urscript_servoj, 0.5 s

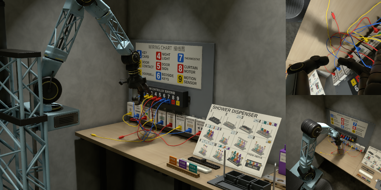R joints 19 18 13 124 -13 25 -24, 629 -88 247, 22 -6 -97, 87 47 17, 24, tips 0 -25 158, 30 124 157, 0 22 160, -30 125 157. Torso joints 510. Base. Camera -884 -1632 700, 69 70 -18, 71 -70 0
servoj([0.3389, 0.3156, 0.2245, 2.1667, -0.2220, 0.4429, -0.4248])
rq_move(215)
set_thumb([0.000, -0.025, 0.158])
set_index([0.030, 0.124, 0.157])
set_middle([0.000, 0.022, 0.160])
set_ring([-0.030, 0.125, 0.157])
set_torso([0.510])
set_base([0.000, 0.000, 0.0000])

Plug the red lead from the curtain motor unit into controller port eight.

servoj([0.1919, 0.2855, 0.0962, 2.2267, -0.1706, 0.4801, 0.0256])
rq_move(216)
set_thumb([0.000, -0.024, 0.158])
set_index([0.030, 0.125, 0.157])
set_middle([0.000, 0.023, 0.160])
